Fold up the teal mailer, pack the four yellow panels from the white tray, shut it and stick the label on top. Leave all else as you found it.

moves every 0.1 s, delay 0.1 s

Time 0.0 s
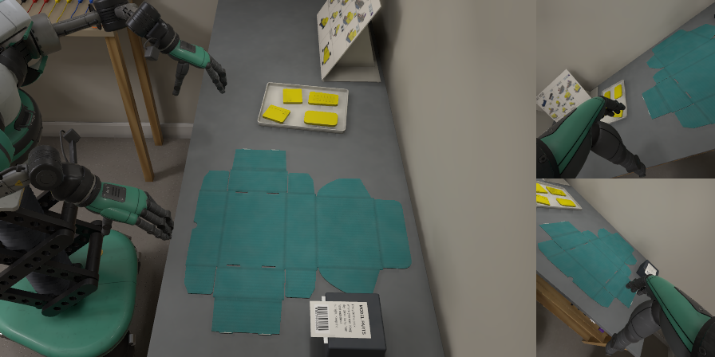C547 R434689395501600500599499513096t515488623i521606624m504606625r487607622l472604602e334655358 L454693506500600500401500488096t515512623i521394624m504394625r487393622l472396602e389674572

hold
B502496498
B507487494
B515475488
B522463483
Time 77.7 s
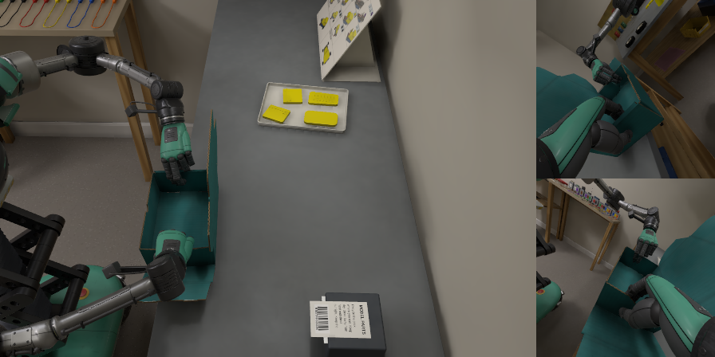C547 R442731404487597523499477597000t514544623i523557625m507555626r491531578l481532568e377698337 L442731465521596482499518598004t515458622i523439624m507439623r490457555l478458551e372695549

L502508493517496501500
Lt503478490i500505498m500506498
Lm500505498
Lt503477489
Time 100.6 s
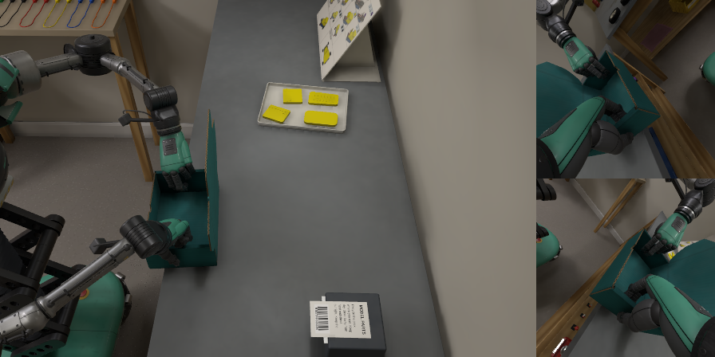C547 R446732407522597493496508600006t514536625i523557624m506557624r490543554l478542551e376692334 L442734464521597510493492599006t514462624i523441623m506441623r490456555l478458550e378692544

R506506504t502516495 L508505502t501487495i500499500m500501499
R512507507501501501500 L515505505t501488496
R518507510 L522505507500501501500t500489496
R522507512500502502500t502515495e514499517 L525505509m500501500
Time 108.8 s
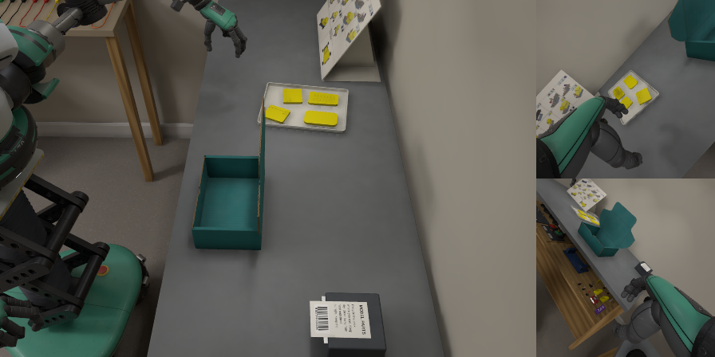C547 R388701350523597512588474540048t515515624i524578625m506578625r490540566l478539559e279671351 L468700565499600500404500529075t515498624i524408626m506408625r490460566l479461560e365677588

B517569452
B517569451
B518568452
B517566454
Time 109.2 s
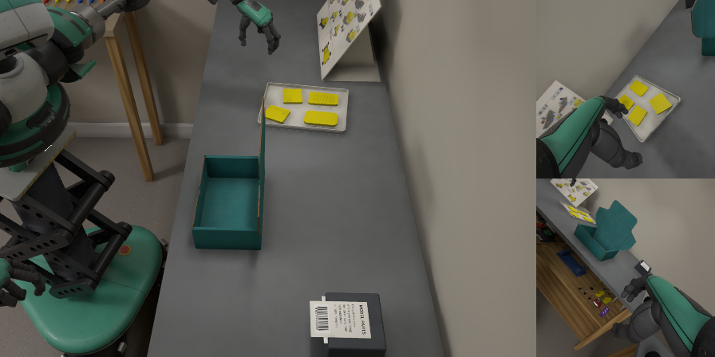C547 R385700366524597508592474529048t515515624i524578625m506578625r490540566l478539559e276671384 L490701570499600500409499541075t515498624i524408626m506408625r490460566l479461560e393677607

B515563457
B514557460
B512551464
B510543469
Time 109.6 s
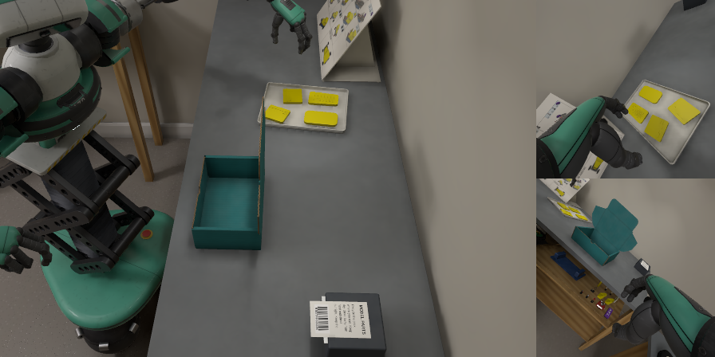C547 R383700385525597505595475516048t515515624i524578625m506578625r490540566l478539559e277671414 L515701572499600500415499553075t515498624i524408626m506408625r490460566l479461560e422678620

B508535476
B506525483
B503516489
hold
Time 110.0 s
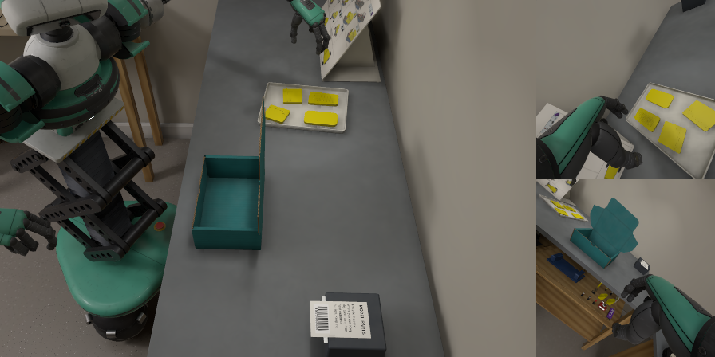C547 R383700393525597503596475510048t515515624i524578625m506578625r490540566l478539559e280671432 L527701571499600500419499558075t515498624i524408626m506408625r490460566l479461560e439677627

hold
hold
hold
hold
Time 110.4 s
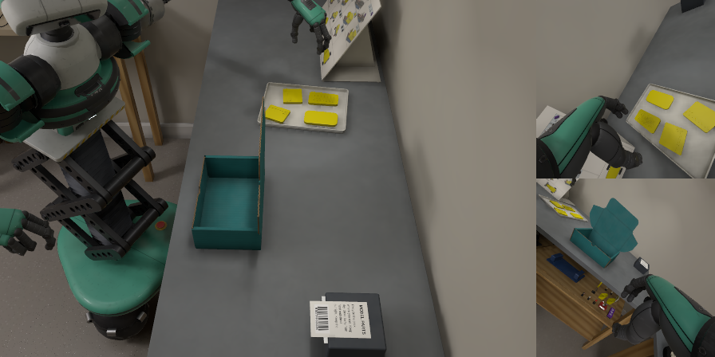C547 R382701393525597503596474509048t515515624i524578625m506578625r490540566l478539559e280671434 L527700571499600500419499559075t515498624i524408626m506408625r490460566l479461560e440677627

hold
hold
hold
L499501499500499500500m500501500
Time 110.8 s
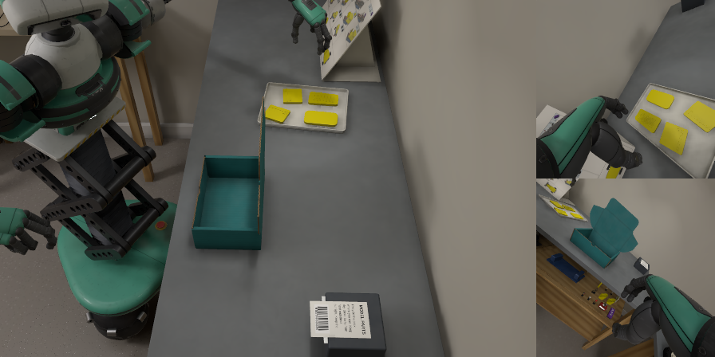C547 R383701393525597503596475509048t515515624i524578625m506578625r490540566l478539559e280671434 L527701571499600500419499559075t515498624i524408626m506408625r490460566l479461560e440677627

L495511496500491500500t500498500
L489523492500483499500t500492500i500503500m500504500r500499499l500500499
L484533488500476499500t500499500i500499500m500501500r500499500l500501500
L481538485500471499500t500493500i500504500m500504500r500500499l500500499
